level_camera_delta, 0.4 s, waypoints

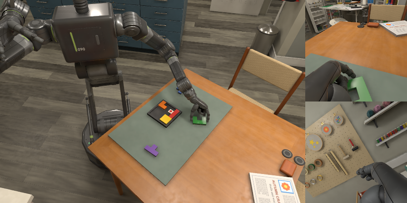R -391 355 543, 76 28 -59, -56 -18 -81, 96, tips 15 -12 123, 21 106 124, 4 106 125, -13 107 122, -28 104 102. L 273 982 741, -5 83 -55, -100 -1 8, 53, tips 15 -1 124, 15 -94 125, 6 -45 63, -10 -42 56, -22 -41 51. Base. Camera 1751, 0 74 67, 100 0 0

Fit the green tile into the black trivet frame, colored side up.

R500500500 L499479498500473500492t500493500i500508500m500501511r500502510l501502509 B500500500
